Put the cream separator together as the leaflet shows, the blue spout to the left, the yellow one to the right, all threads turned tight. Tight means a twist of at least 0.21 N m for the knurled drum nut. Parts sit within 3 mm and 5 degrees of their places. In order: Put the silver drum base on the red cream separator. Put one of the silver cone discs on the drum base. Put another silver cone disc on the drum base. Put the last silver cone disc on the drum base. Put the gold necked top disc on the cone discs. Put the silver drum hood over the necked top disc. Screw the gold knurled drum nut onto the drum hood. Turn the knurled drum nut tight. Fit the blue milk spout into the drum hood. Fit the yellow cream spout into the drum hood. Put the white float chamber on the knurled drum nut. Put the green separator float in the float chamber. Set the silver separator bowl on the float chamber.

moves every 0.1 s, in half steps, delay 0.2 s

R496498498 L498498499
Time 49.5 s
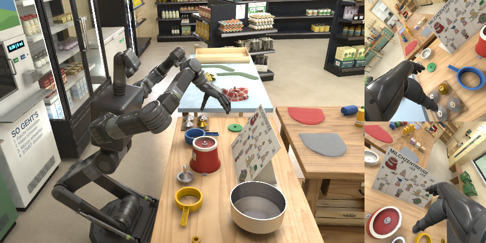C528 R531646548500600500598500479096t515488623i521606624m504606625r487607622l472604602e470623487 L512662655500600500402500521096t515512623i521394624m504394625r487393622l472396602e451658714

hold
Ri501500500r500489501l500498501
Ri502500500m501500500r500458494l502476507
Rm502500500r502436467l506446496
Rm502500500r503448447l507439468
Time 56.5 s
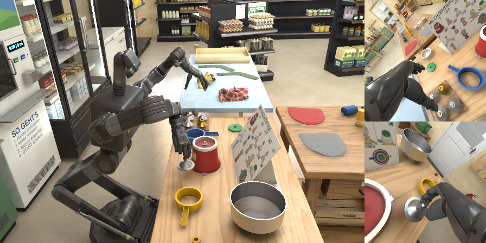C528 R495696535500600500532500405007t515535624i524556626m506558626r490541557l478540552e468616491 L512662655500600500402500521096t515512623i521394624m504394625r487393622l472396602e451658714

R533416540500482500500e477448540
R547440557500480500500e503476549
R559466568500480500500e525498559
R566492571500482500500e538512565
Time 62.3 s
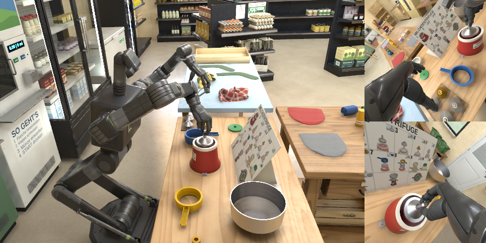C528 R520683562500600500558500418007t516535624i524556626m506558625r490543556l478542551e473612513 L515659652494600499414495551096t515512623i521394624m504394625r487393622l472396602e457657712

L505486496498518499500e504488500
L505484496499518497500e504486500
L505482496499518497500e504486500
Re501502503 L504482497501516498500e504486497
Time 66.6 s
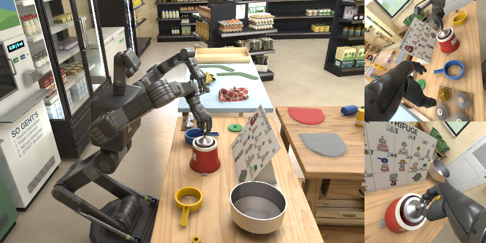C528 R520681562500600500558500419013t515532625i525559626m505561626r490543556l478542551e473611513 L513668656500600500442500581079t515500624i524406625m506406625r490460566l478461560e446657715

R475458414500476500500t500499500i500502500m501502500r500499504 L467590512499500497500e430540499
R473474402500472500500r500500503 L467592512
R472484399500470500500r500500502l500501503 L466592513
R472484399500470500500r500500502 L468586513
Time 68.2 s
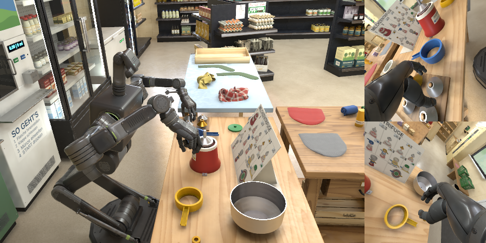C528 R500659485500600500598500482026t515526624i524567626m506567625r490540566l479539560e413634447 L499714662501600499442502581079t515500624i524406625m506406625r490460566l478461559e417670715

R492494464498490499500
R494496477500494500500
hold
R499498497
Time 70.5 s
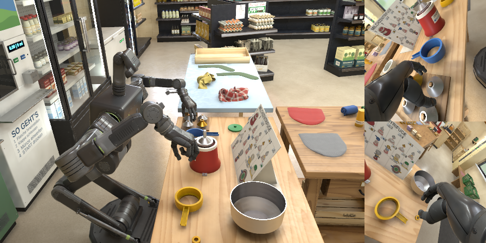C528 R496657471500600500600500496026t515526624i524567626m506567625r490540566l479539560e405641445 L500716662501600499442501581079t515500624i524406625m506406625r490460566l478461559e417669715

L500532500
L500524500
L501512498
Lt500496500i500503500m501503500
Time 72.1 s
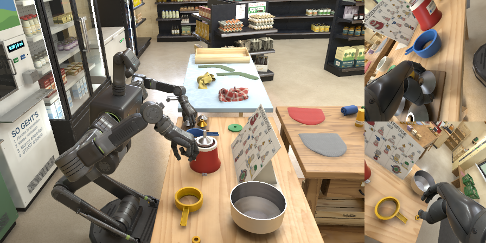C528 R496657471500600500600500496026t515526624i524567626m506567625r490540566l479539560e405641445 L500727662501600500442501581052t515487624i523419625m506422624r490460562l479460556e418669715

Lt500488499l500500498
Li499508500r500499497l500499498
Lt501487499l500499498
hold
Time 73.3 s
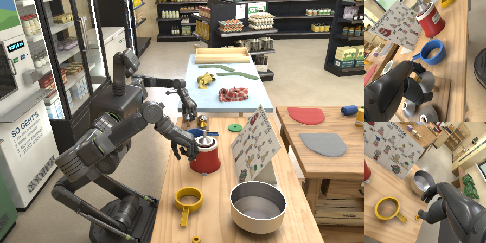C528 R496657471500600500600500496026t515526624i524567626m506567625r490540566l479539560e405641445 L500712659502600499442502581044t515483624i524420626m506427624r490458556l478458551e419669715

L519448404496500498500
L518450406
L518448406496500498500
L518448406
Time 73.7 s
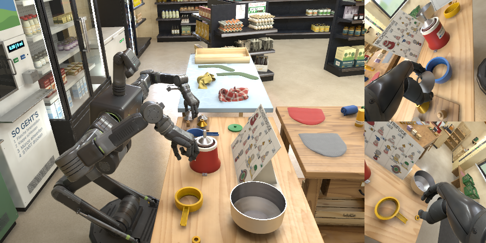C528 R496657471500600500600500496026t515526624i524567626m506567625r490540566l479539560e405641445 L504699640502600497442503581044t515483624i524420626m506427624r490457556l478458551e437663716

L518448406496500498500
L517448407
L517450407496500498500e590438446
L517450407e584436440
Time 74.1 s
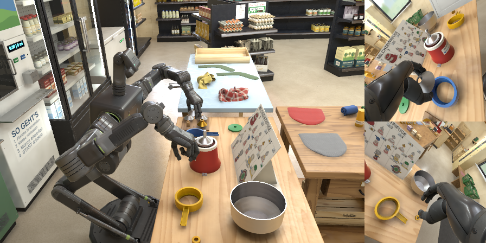C528 R496657471500600500600500496026t515526624i524567626m506567625r490540566l479539560e405641445 L508688619503600496442505581044t515483624i524420626m506427624r490457556l478458551e459651711

L517448407496500498500e574434433
L517454405496500498500e570442428
L518464403e566450422
L518478398497500496500e564456409
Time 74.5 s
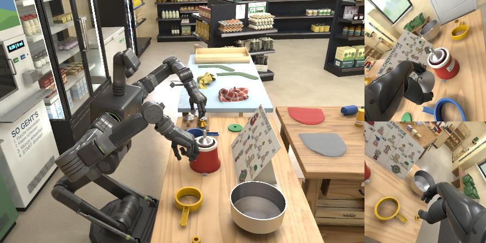C528 R496657471500600500600500496026t515526624i524567626m506567625r490540566l479539560e405641445 L513677599504600494442507581044t515483624i524420626m506427624r490457556l478458551e478637698

L518492398e558470411
L518510403496500498500e552482410
L517526412e544490417
L511540440496500498500
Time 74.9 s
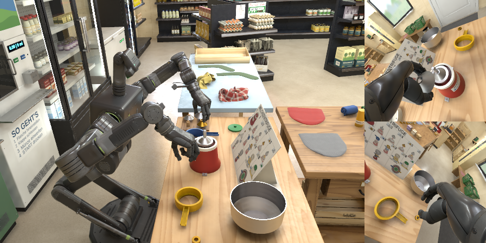C528 R496658471500600500600500496026t515526624i524567626m506567625r490540566l479539560e406641445 L517673576505600494442508581044t515483624i524420626m506427624r490457556l478458551e492628678

L505550469t503489499i499509499
L502546492
L499530502
L496516503
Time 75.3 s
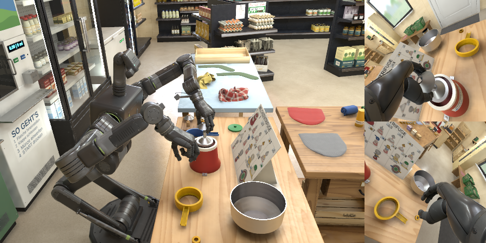C528 R496658471500600500600500496026t515526624i524567626m506567625r490540566l479539560e405641445 L520681562506600492442510581044t515483624i524420626m506427624r490457556l478458551e500628665

hold
hold
R499498502
hold
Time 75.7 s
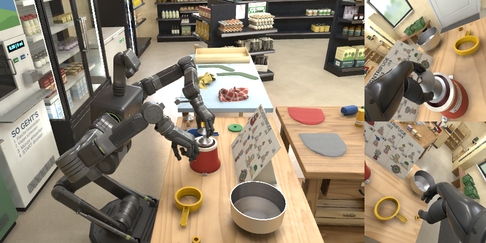C528 R496657471500600500600500496026t515526624i524567626m506567625r490540566l479539560e405641445 L520685562506599492442510581044t516483624i524420625m506427624r490457556l478458551e501631665

hold
Lt500489499
hold
L499498506
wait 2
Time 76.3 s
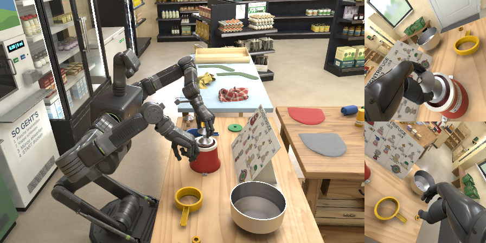C528 R496658471500600500600500496026t515526624i524567626m506567625r490540566l479539560e405641445 L520685562506599492442510581044t516483624i524420625m506427624r490457556l478458551e501631665

hold
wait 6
L499504502
L500508504
L500510504
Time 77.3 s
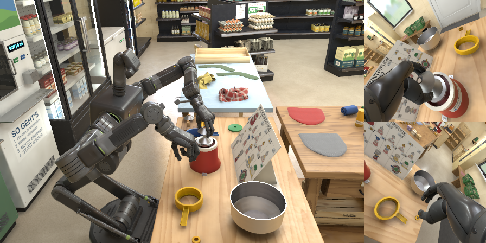C528 R496658471500600500600500496026t515526624i524567626m506567625r490540566l479539560e405641445 L520686562506599492442510581044t515483624i524420625m506427624r490457556l478458551e501631665

L500508504
L499508502
L499504502
L499502502
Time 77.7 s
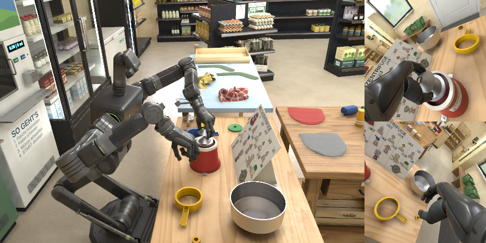C528 R496658471500600500600500496026t515526624i524567626m506567625r490540566l479539560e405641445 L520688562506599492442510581044t515483624i524420625m506427624r490457556l478458551e501632665

hold
L498500504
L498500504
hold
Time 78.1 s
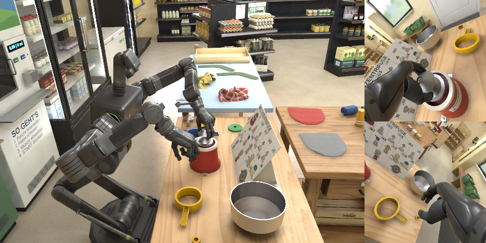C528 R496658471500600500600500496026t515526624i524567626m506567625r490540566l479539560e405641445 L520689562506599492442510581044t515483624i524420625m506427624r490457556l478458551e501633665

L497500501
L497502501
hold
hold
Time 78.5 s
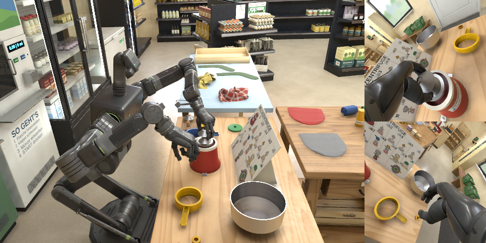C528 R496658471500600500600500496026t515526624i524567626m506567625r490540566l479539560e405641445 L520689562506599492442510581044t515483624i524420625m506427624r490457556l478458551e501633665

hold
L499500502
L499504502t502492499i499507499
L499506502t501497500i500502500
L498504504t500501500i500499500m500499500
L498502504t499501500i500499500m500498500
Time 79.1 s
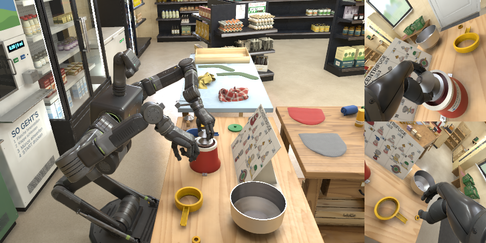C528 R496658471500600500600500496026t515526624i524567626m506567625r490540566l479539560e405641445 L520690562506599492442510581044t515483624i524420625m506427624r490457556l478458551e502634665

L499502502t500502500i500499500m500497500
L499504502t500502500i500498500m500497500
L499504502t500506500i500495500m500493500r500501501l500501501
Lt500512500i500488500m500487501r500501502l500500503
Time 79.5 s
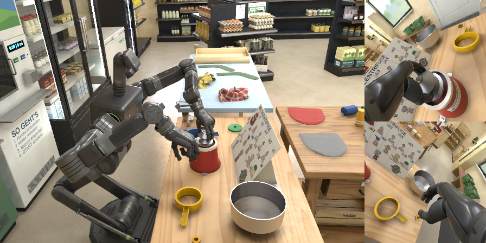C528 R496658471500600500600500496026t515526624i524567626m506567625r490540566l479539560e405641445 L520692562506599492442510581049t515485624i524418625m506425624r490457556l478458551e502635665

Lt500513500i500488500m500485501r500502506l501502505
Lt500513500i500493500r500501504l500501503
L498494504t500506500i500499500r500502506l501502505
L498474504t500501500i500502500r500501505e495480497
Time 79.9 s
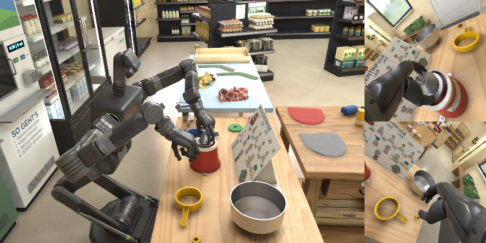C528 R496658471500600500600500496026t515526624i524567626m506567625r490540566l479539560e405641445 L520692562506599492442510581071t515495624i524407625m506412625r490458558l478459554e502635665

L499452502
L497430501l500500502
L496422503r500500501l500500501
L499428502
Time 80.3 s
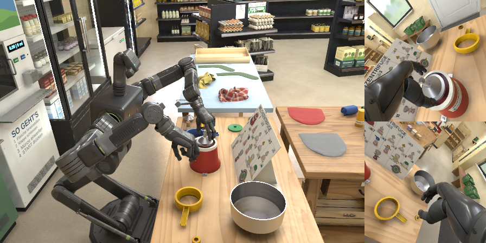C528 R496658471500600500600500496026t515526624i524567626m506567625r490540566l479539560e405641445 L520687562506599492442510581079t515501624i524407625m507407625r490460565l479461559e501631665

L499444502e489474499
L499458502e491478495
L498472504
L498484504
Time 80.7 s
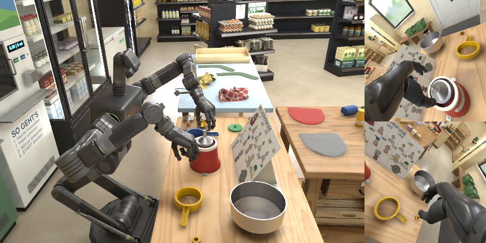C528 R496658471500600500600500496026t515526624i524567626m506567625r490540566l479539560e405641445 L520673562506599492442510581078t515500624i524407625m507407625r490460566l478461560e498625666

hold
L499498502
hold
B501501500
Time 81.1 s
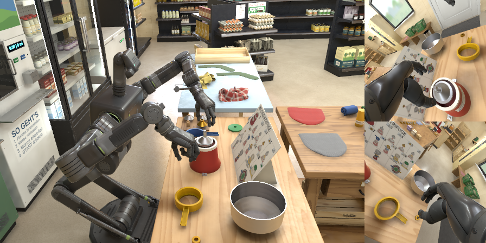C528 R496658471500600500600500496026t515526624i524567626m506567625r490540566l479539560e406641445 L520669562506599492442510581078t515500624i524407625m507407625r490460566l478461560e497624666

B507507496
B516515490
B523521485
B522521486
R504498502499500502500 B513513492
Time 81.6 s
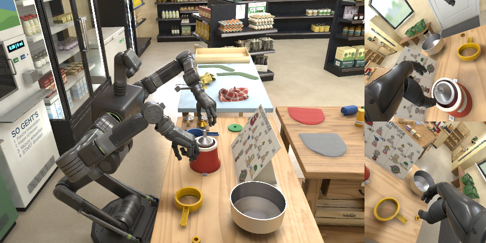C528 R497657472501600501600499495026t515526624i524567626m506567625r490540566l479539560e407641447 L522669562506599492444510582078t515500624i524407625m507407625r490460566l478461560e502624667

hold
R483496493
hold
R502500501
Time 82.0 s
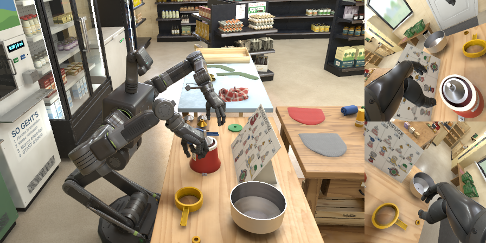C528 R504658475499600500600501492026t515526624i524567626m506567625r490540566l479539560e411641452 L532670565505599491446510583078t515500624i524407625m506407625r490460566l478461560e512624669

hold
hold
hold
hold
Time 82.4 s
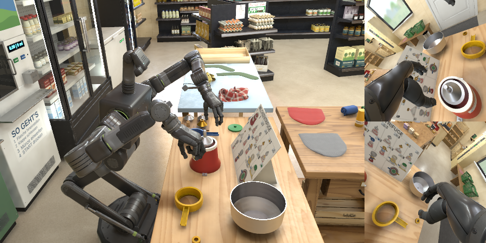C528 R502658474500600500600500492026t515526624i524567626m506567625r490540566l479539560e411641452 L530669564506599492446510583078t515500624i524407625m506407625r490460566l478461560e512624668

hold
L493506526
L487516554
L483522579502498501500
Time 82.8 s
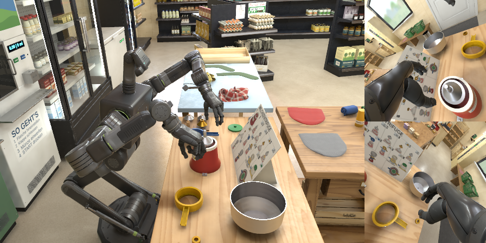C528 R502658474500600500600500492026t515526624i524567626m506567625r490540566l479539560e411641452 L530669564506599491446510583078t515500624i524407625m506407625r490460566l478461560e512624668

L477526594
L474530600e452532590
L474530600503500504500
L474530600
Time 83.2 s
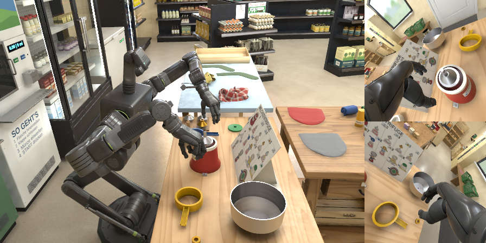C528 R503658474500600500600500492026t515526624i524567626m506567625r490540566l479539560e411641452 L526674579506600492445510583078t515500624i524407625m506407625r490460566l478461560e506629683

L475532602504498502500
L475532602
L476530601
L475530602504500502500
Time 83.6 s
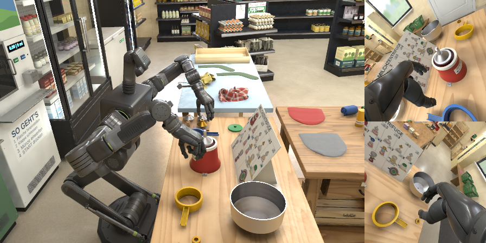C528 R503658474500600500600500492026t515526624i524567626m506567625r490540566l479539560e411641452 L521681601504600493444508583078t515500624i524407625m506407625r490460566l478461560e493639702

L476530601
L475530598503498504500
L475530598
L476532601e382566517
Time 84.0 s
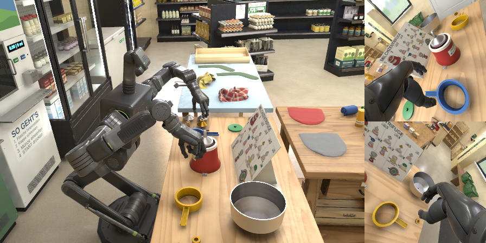C528 R502657474500600500600500492026t515526624i524567626m506567625r490540566l479539560e411641452 L516688623504600495444507583078t515500624i524407625m506407625r490460566l478461560e471654717

L476532601504500502500e391564505
L476530601e396558495
L477530599504500502500e401544490
L477532599504498502500e412538483
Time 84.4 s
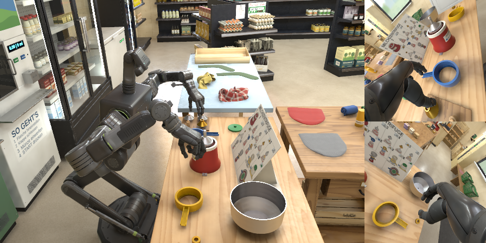C528 R502657474500600500600500492026t515526624i524567626m506567625r490540566l479539560e411641452 L510695645503600496443505582078t515500624i524407625m506407625r490460566l478461560e445668721

L476532601e421532478
L477530599504500502500e434526479
L478532593504500502500e449520480
L485534571e461514484
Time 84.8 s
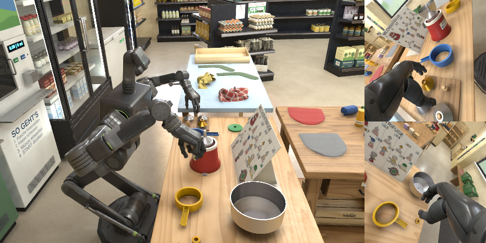C528 R502657474500600500600500492026t515526624i524567626m506567625r490540566l479539560e411641452 L505702666502600497442504581078t515500624i524407625m506407625r490460566l478461560e425677718

L490538549e474506489
L496534525e486506493
L500528509e493502496
L502516501502500501500e498502499
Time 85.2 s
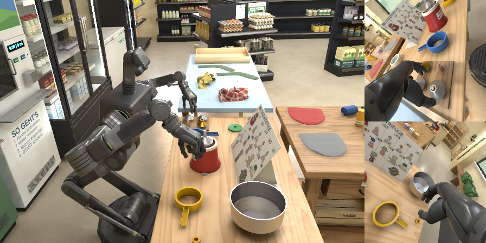C528 R502657474500600500600500492026t515526624i524567626m506567625r490540566l479539560e411641452 L501710682501600498442503582078t515500624i524407625m507407625r490460566l478461560e415681714

hold
hold
hold
hold
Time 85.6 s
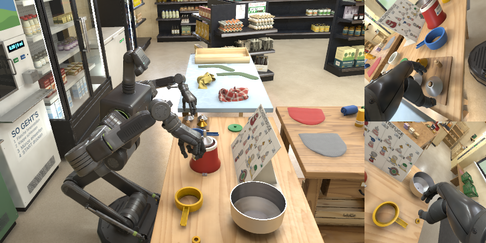C528 R502657474500600500600500492026t515526624i524567626m506567625r490540566l479539560e411641452 L501714683501600498442502582078t515500624i524407625m506407625r490460566l478461560e414681713

hold
L504500497
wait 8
L503516499
L504536500
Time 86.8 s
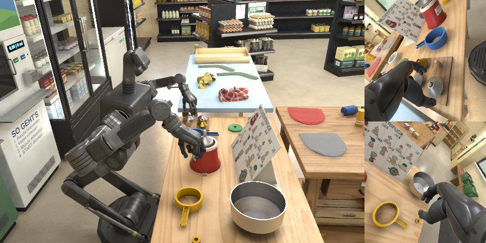C528 R502657474500600500600500492026t515526624i524567626m506567625r490540566l479539560e411641452 L501714683501600498442502582078t515500624i524407625m506407625r490460566l478461560e415681714

L503544499
L500540500e492512494
L500534500
L502524501
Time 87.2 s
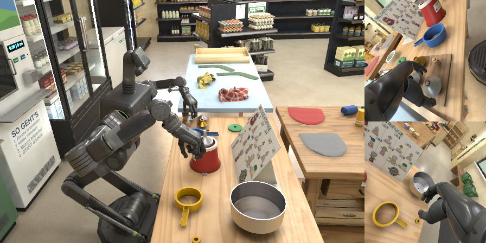C528 R502657474500600500600500492026t515526624i524567626m506567625r490540566l479539560e411641452 L502720683501600498442502582078t515500624i524407625m506407625r490460566l478461560e414681713

L501512498
Lt500497500i500503500m500503500
L500500500t500491500i500508500m500508500
L502502501t500488500i500512500m500512500
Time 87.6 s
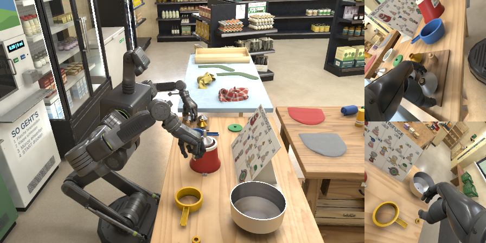C528 R502657474500600500600500492026t515526624i524567626m506567625r490540566l479539560e411641452 L502726683501600498442502582078t515500624i524407625m506407625r490460566l478461560e414683713

L502504501t500488500i500512500m500512500
L501504498t500489500i500511500m500511500
Lt500498500i499500500m500499500
L501504498t501492500i499499500m500498499r500500498l500500498
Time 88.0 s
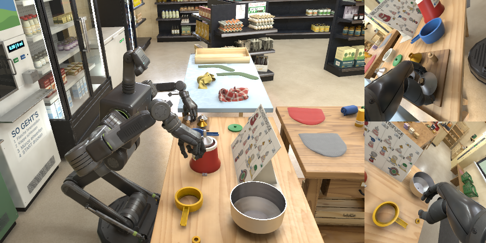C528 R502657474500600500600500492026t515526624i524567626m506567625r490540566l479539560e411641452 L502727683501600498442502581058t515491624i524418625m506418626r490460566l478461560e414683713

Lt501488499i499501500m500499499r500500497l501500497
hold
Lt501486499i500507500m500506500r500500497l501499497
Li500509499m500506499r500500497
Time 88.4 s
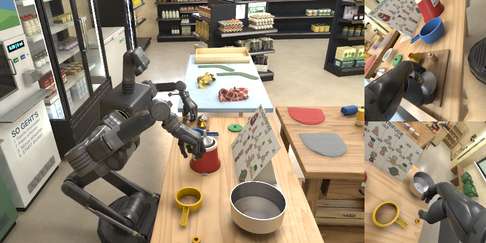C528 R502657474500600500600500492026t515526624i524567626m506567625r490540566l479539560e411641452 L502727683501600499442501582055t515489624i523419625m506420625r490460564l479461558e414683713

Lt501487499l501499498
Lt501488499i499509499m500504499r500500497l500500498
Ll500500498
Lr500499497l500500498
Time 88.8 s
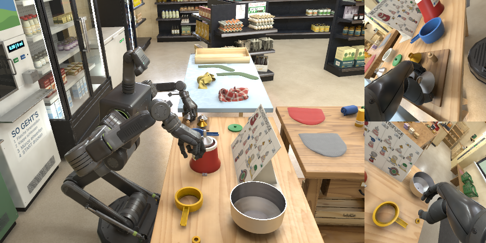C528 R502657474500600500600500492026t515526624i524567626m506567625r490540566l479539560e411641452 L501727683501600499442501582046t515485624i524422625m506426624r490460561l479460555e414683713

Ll500499498
hold
L502500501r499499499
L500476500
L502448496r500499499l500499499e503494504
